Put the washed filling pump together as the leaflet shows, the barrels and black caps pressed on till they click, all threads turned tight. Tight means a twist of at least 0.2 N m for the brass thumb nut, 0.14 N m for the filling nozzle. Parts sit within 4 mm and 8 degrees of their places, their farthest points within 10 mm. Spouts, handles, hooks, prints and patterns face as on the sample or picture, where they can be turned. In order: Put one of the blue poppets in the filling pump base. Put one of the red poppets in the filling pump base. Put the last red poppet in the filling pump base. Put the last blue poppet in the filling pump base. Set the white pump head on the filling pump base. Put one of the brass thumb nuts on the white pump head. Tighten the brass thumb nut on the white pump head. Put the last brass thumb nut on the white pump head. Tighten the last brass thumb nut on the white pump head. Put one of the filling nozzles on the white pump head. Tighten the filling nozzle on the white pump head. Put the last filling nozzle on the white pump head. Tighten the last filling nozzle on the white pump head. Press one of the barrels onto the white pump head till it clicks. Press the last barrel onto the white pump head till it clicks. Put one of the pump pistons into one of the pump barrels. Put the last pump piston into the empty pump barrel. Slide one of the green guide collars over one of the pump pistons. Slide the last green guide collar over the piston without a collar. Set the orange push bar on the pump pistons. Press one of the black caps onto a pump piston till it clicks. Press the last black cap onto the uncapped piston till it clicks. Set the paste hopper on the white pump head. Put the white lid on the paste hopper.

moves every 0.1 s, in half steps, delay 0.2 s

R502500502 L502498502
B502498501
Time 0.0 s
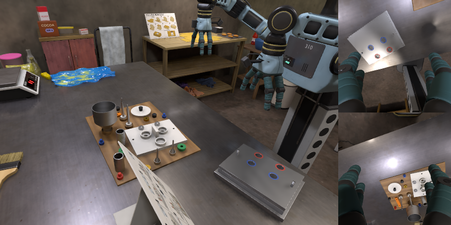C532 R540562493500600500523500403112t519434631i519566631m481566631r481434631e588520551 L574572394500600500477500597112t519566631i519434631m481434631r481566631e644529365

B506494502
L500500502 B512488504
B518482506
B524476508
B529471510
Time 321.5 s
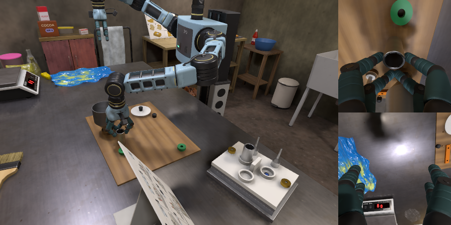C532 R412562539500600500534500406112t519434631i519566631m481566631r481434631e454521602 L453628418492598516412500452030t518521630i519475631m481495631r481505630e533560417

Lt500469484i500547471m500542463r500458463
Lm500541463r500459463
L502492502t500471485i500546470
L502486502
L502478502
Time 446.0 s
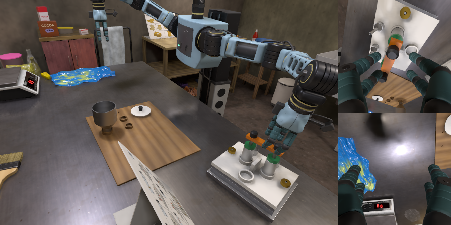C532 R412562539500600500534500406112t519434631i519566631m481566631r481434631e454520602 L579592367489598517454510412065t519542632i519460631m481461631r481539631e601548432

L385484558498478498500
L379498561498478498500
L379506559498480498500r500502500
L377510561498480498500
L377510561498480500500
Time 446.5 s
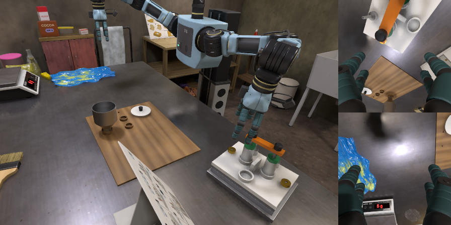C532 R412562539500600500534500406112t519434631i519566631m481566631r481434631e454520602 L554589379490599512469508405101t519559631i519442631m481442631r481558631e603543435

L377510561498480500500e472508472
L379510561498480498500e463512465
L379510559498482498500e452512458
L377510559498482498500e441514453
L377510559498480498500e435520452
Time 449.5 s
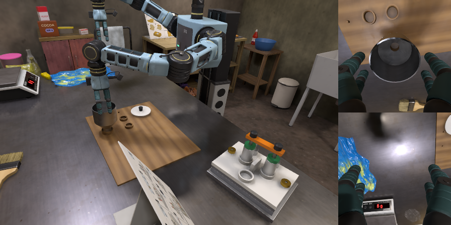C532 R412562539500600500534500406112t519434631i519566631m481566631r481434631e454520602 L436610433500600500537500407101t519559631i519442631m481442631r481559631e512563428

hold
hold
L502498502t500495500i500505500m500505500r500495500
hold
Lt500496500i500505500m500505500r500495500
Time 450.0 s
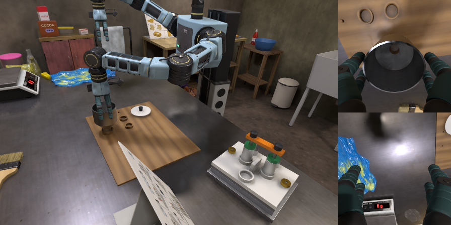C532 R412562539500600500534500406112t519434631i519566631m481566631r481434631e454520602 L436613433500600500537500407099t519558631i519442631m481443631r481558631e513564428

Lt500496500i500505500m500505500r500495500
Lt500496500i500505500m500505500r500495500
Lt500501500i500499500m500505500r500495500
Lt500497501i500506501m500505501r500495501
Lt500492501i500514501m500512501r500488501
Lt500486501i500522501m500520501r500481501
Lm500521501r500480501
L502496502i500521501
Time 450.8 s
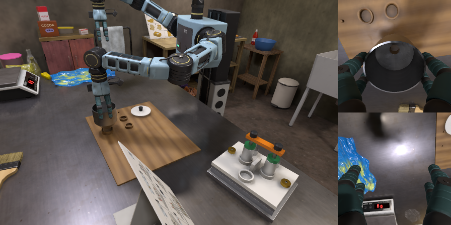C532 R412562539500600500534500406112t519434631i519566631m481566631r481434631e454520602 L436613433500600500537500407086t519551631i519449631m481450631r481551631e513564428

L502488502
L502478502
L502468502
L502464502
L502470502
hold
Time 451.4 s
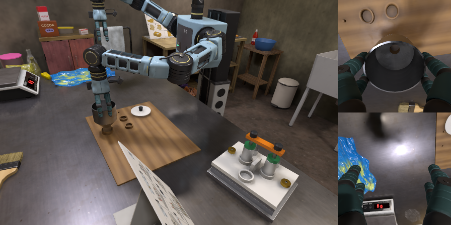C532 R412562539500600500534500406112t519434631i519566631m481566631r481434631e454520602 L436609433500600500537500407086t519551631i519449631m481450631r481551631e513563428

hold
hold
L521484491
L544472480
L574466462500498500500
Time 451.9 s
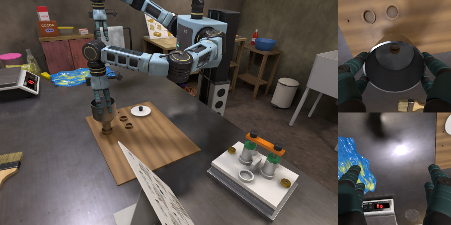C532 R412562539500600500534500406112t519434631i519566631m481566631r481434631e454520602 L437606432500600500537500407086t519551631i519449631m481450631r481551631e513562428

L596470451
L609476441500496500500
L615482438
L615484438
L617484440500498498500
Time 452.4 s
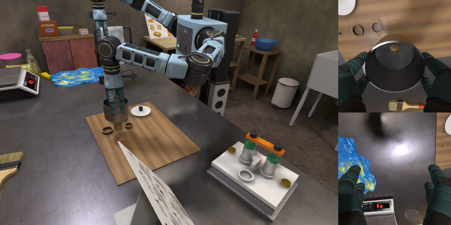C532 R412562539500600500534500406112t519434631i519566631m481566631r481434631e454520602 L459601420499600500539500408086t519551631i519449631m481450631r481551631e532560418

L617484440
L617484440500496498500
L615484440
L615484440
L615484440500498498500
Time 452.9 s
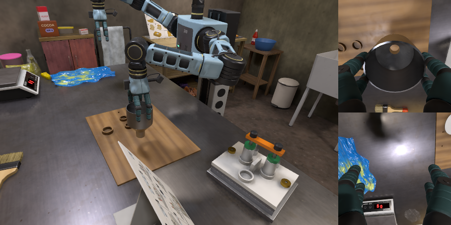C532 R412562539500600500534500406112t519434631i519566631m481566631r481434631e454520602 L484598406499600500540500408086t519551631i519449631m481450631r481551631e557556414

L615484440500496498500
L615482440
L615482440
L615484440500498500500
L613484442
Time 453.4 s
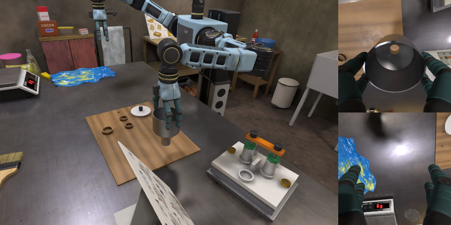C532 R412562539500600500534500406112t519434631i519566631m481566631r481434631e454520602 L509595392499600500542500409086t519551631i519449631m481450631r481551631e579549419

L613484442500496498500e557484533
L613482442e551492531
L613482442
L613484440498498498500
L615484440
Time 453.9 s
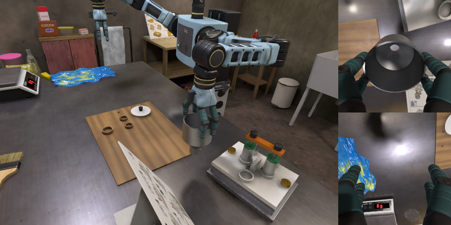C532 R412562539500600500534500406112t519434631i519566631m481566631r481434631e454520602 L532592380499600500543501410086t519551631i519449631m481450631r481551631e593545426

L613486440498496500500
L613488442
L610494445
L593508453498498498500
L570520464e500510498
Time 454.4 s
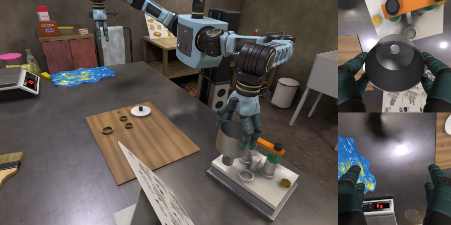C532 R412562539500600500534500406112t519434631i519566631m481566631r481434631e454520602 L559590365498600500545501411086t519551631i519449631m481450631r481551631e598543431

L540516480e497512494
L517508494500498498500e498508498
Le498498500
hold
hold
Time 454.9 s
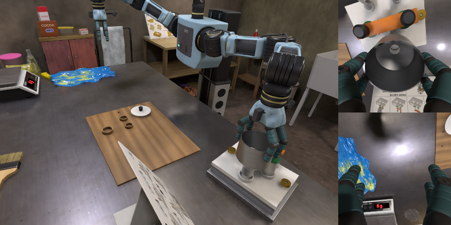C532 R412562539500600500534500406112t519434631i519566631m481566631r481434631e454520602 L566594361499600500546500411086t519551631i519449631m481450631r481551631e598544431

hold
L500502502
L501506504
L501510504
L501510504
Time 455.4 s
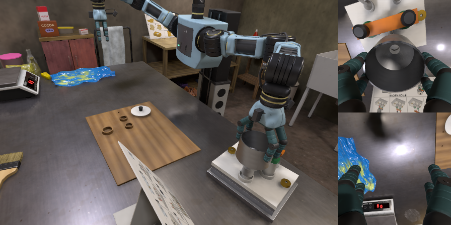C532 R412562539500600500534500406112t519434631i519566631m481566631r481434631e454520602 L566594361500600500546500411086t519551631i519449631m481450631r481551631e598544431

L501510504
L501510504
L501510504i501520501r501480501
L501510504i501520501r501480501
L500512502i501521501m501519501r501480501
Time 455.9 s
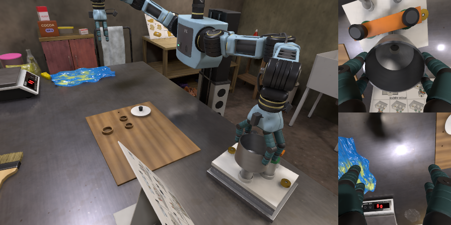C532 R412562539500600500534500406112t519434631i519566631m481566631r481434631e454520602 L566597361500600500546500411086t519551631i519449631m481450631r481551631e598544431

L502512502
L502514502
L502514502
L500516502
L500518502
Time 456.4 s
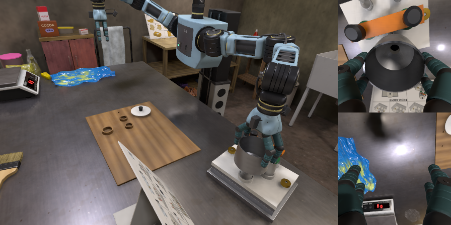C532 R412562539500600500534500406112t519434631i519566631m481566631r481434631e454520602 L566600361499600500546500411086t519551631i519449631m481450632r481551631e598544431

L500522502
L502526502
L502530500
hold
hold
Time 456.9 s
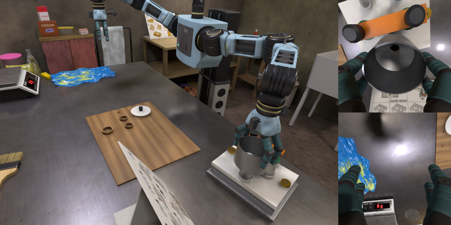C532 R412562539500600500534500406112t519434631i519566631m481566631r481434631e454520602 L566602361499600499546500411086t519552631i519449631m481450632r481551631e598545431

hold
L502510502500500500500t500493501i500511501m500511501r500489501
L502504502t500499500i500501500m500501500r500499500
L502502502t500502500i500498500m500498500r500502500
Lt500504500i500496500m500496500r500504500
Lt500506500i500494500m500493500r500506500
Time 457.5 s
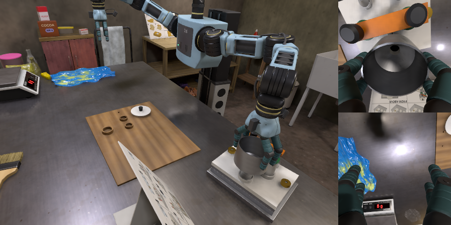C532 R412562539500600500534500406112t519434631i519566631m481566631r481434631e454520602 L566602361499600499546499411089t520553631i519448631m481449631r481553631e599544431

Lt499505500i500494500m500492500r500506500
L501496504i500496500m500495500r500504500
Lr500501500
hold
L500486502
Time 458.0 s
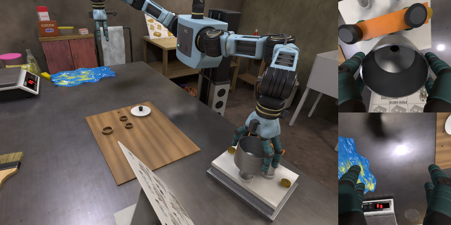C532 R412562539500600500534500406112t519434631i519566631m481566631r481434631e454520602 L566602361499600499546500411102t519559631i519441631m481441632r481559631e599544431

L500466502
L497438506498502500500e500498500
L488414516498506502500e500494500
L466408531499510504500e503494504
L438422551499514506500e505496505
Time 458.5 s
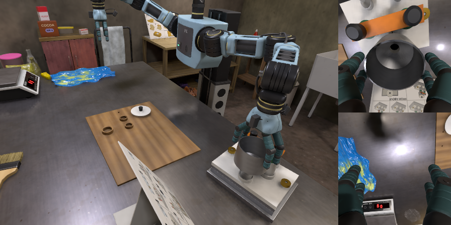C532 R412562539500600500534500406112t519434631i519566631m481566631r481434631e454520602 L565595361499600499546499411103t519559631i519441631m481441632r481559631e599544432

L414450568499516506500t500488500i500512500m500511500r500488500
L402478578499516504500
L396502583499514504500t500488500i500511500m500510499r500488500
L396518583499512506500t500488500i500511500m500510499r500488500
L396528583501510506500t500488500i500512500m500511500r500488500
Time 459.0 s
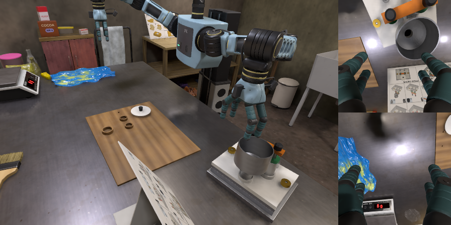C532 R412562539500600500534500406112t519434631i519566631m481566631r481434631e454520602 L549583374496600497536499407083t519549631i519450631m481449632r481549631e600543433

L398534582501510506500t500488500i500511500m500512500r500488500e483514482
L400538584501510506500t500488500i500511500m500512500r500488500
L401540586501512506500t500488500i500512500m500512500r500488500
L403540590501512506500t500495500i500512500m500512500r500494500
L408540593501510506500t500496500i500505500m500505500r500495500
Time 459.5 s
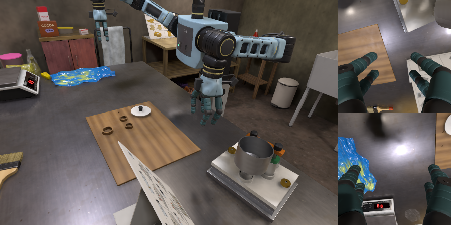C532 R412562539500600500534500406112t519434631i519566631m481566631r481434631e454520602 L527589391493600496529498404049t519531631i519465631m481465631r481533631e597545430

L410540595501510506500i500504500m500505500r500496500
L412540599501510506500t500495499i500505499m500505499r500494499
L415540600501512506500t500499500i500502500m500501500r500499500
L419540602501512506500m500501500r500499500
L422540606501510506500
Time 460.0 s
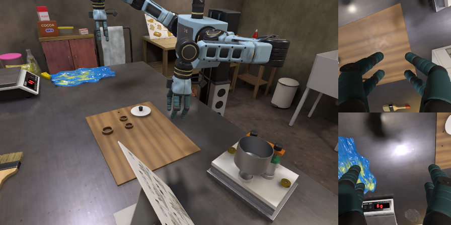C532 R412562539500600500534500406112t519434631i519566631m481566631r481434631e454520602 L506598411489599496521499402032t519524631i519475631m481475631r481525631e587547423

L424538607501510506500
L428538611501510506500
L432538612501510506500
L435538614501510506500
L437538614501510506500
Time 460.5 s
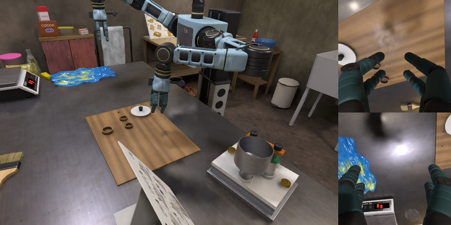C532 R412562539500600500534500406112t519434631i519566631m481566631r481434631e454520602 L487608436485599497512499401033t519524631i519475631m481475631r481525631e569554415

L437538614501512504500e385546498
L439540613501512504500
L439540613501512506500
L440546611501510506500
L449550600501510506500
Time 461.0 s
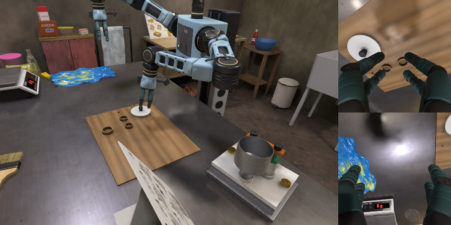C532 R412562539500600500534500406112t519434631i519566631m481566631r481434631e454520602 L474616459483598498505499400033t519524631i519475631m481475631r481525631e543564415

L460554578501508504500
L474544550501506504500
L489526526
hold
hold
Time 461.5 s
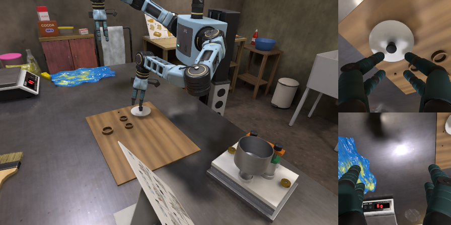C532 R412562539500600500534500406112t519434631i519566631m481566631r481434631e454520602 L464627477480598500498499400033t519524631i519475631m481475631r481524631e528573422

hold
hold
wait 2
L502498498
hold
hold
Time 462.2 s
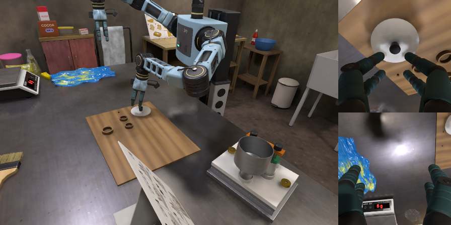C532 R412562539500600500534500406112t519434631i519566631m481566631r481434631e454520602 L464628477480598500498499400033t519524631i519475631m481475631r481524631e528573422

hold
L500514502
L500528502
L500540502
L502538502e500508502
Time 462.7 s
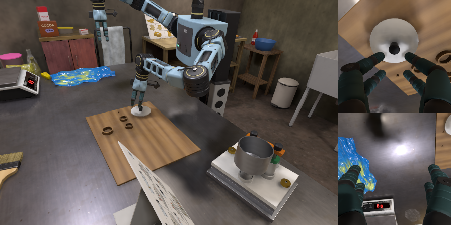C532 R412562539500600500534500406112t519434631i519566631m481566631r481434631e454520602 L464630477480598500498499400033t519524631i519475631m481475631r481524631e529574422

L502526502
hold
hold
Lt500495500i500506500m500505500r500495500
hold
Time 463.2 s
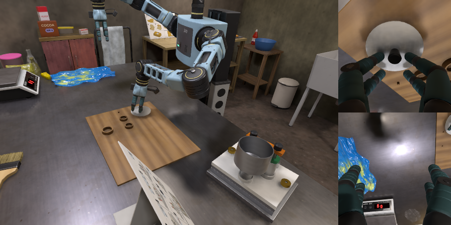C532 R412562539500600500534500406112t519434631i519566631m481566631r481434631e454520602 L464635477480598500498499400033t519524631i519475631m481475631r481524631e528575422

Lt500495500i500506500m500505500r500495500
Lt500495500i500506500m500505500r500495500
Lt500495500i500506500m500505500r500495500
Lt500495500i500506500m500505500r500495500
Lt500500499i500501500m500505500r500495500
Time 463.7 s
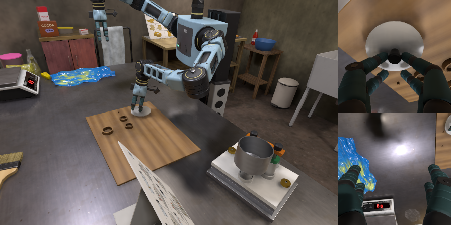C532 R412562539500600500534500406112t519434631i519566631m481566631r481434631e454520602 L464635477480598500498499400018t519517632i519483632m481483631r481517631e529575422

Lt500500499m500505500r500495500
Lm500505500r500495500
Li500501499m500505500r500495500
Lm500505500r500495500
Lm500505500r500495500
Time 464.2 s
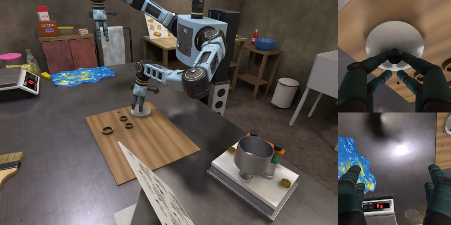C532 R412562539500600500534500406112t519434631i519566631m481566631r481434631e454520602 L464635477480598500498499400019t519518631i519483632m481489631r481510631e529575422

Lm500505500r500495500
Lt500495498i500510496m500507496r500493496
Lt500489496i500519492m500515491r500485491
Lt500484493i500525488m500522486r500478486
hold
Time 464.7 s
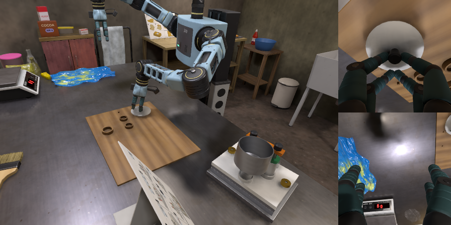C532 R412562539500600500534500406112t519434631i519566631m481566631r481434631e454520602 L464635477479598500498499400016t519517630i519485631m481494630r481506630e529575422

L502492500t500485494i500523489m500520488r500480488
L502486500
L502480502
L502476502
L502482502
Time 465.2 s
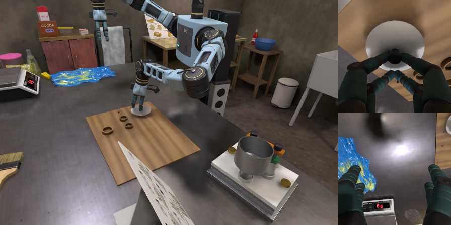C532 R412562539500600500534500406112t519434631i519566631m481566631r481434631e454520602 L464633477479598500498499400014t519516630i519485631m481495630r481505630e529574422

hold
hold
hold
L510480485
L521462465
L540450436
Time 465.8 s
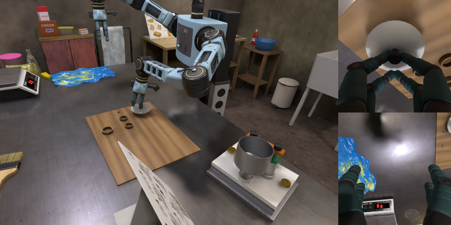C532 R412562539500600500534500406112t519434631i519566631m481566631r481434631e454520602 L465629476479598500498499400014t519516630i519485631m481495630r481505630e529573422

L553448416500502500500
L561452401
L562454395
L562456393
L562458395
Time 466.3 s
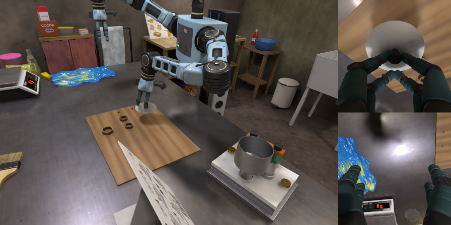C532 R412562539500600500534500406112t519434631i519566631m481566631r481434631e454520602 L476619456479598500497500400014t519516630i519485631m481495630r481505630e550563415

L565458396500500498500
L567456398
L569456400
L573456401e593462534
L576456403500502500500
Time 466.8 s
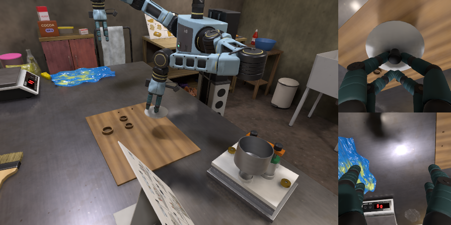C532 R412562539500600500534500406112t519434631i519566631m481566631r481434631e454520602 L489610435479598501497500400014t519516630i519485631m481495630r481505630e575551417

L578456407
L583456410
L585456414
L588456417e552488541
L590456419e546496538
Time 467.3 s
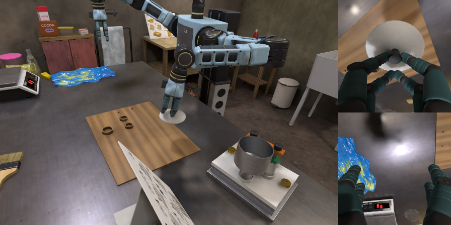C532 R412562539500600500534500406112t519434631i519566631m481566631r481434631e454520602 L509600411479598502496501400014t519516630i519485631m481495630r481505630e594544427

L594456423500500498500
L597456426
L599456430
L600456432500502498500
L602456432e514500516
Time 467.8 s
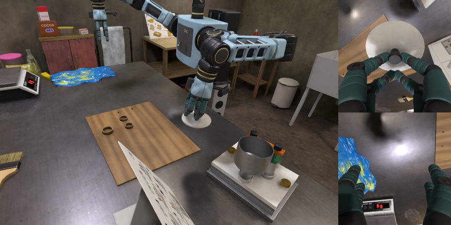C532 R412562539500600500534500406112t519434631i519566631m481566631r481434631e454520602 L530590394479598502496501400014t519516630i519485631m481495630r481505630e603543436

L602458432
L602462432
L600468434
L587486444
L567502457
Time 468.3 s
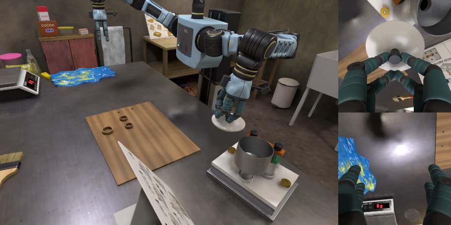C532 R412562539500600500534500406112t519434631i519566631m481566631r481434631e454520602 L552582378479598503495502400014t519516630i519485631m481495630r481505630e606542439

L541510476
hold
L504500499
L500498502
hold
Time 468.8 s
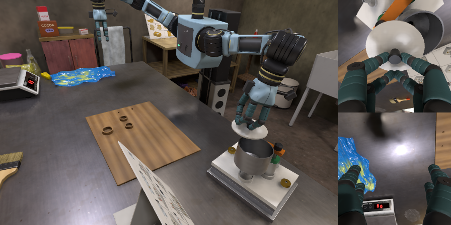C532 R412562539500600500534500406112t519434631i519566631m481566631r481434631e454520602 L559583373479598502495501400014t519516630i519485631m481495630r481505630e606542439

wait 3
L501496504
hold
hold
L501498504
hold
hold
L507506479
L512514456e476512471
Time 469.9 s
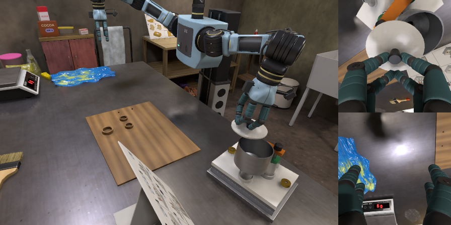C532 R412562539500600500534500406112t519434631i519566631m481566631r481434631e454520602 L559583374480598502495501400014t519516630i519485631m481495630r481505630e606542439

L516522439
L514522440
L511514460
L506504483
L504498499498500498500
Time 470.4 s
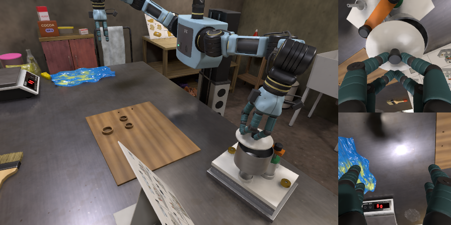C532 R412562539500600500534500406112t519434631i519566631m481566631r481434631e454520602 L561588362480598503495502400014t519516630i519485631m481495630r481505630e600544432

hold
hold
L500500500
L500504500
L500508502
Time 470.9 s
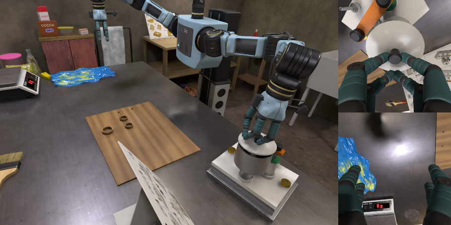C532 R412562539500600500534500406112t519434631i519566631m481566631r481434631e454520602 L562588362480598502495501400014t519516630i519485631m481495630r481505630e599544432

L503510504
L503510504
L503510504
L500510502
L500510502
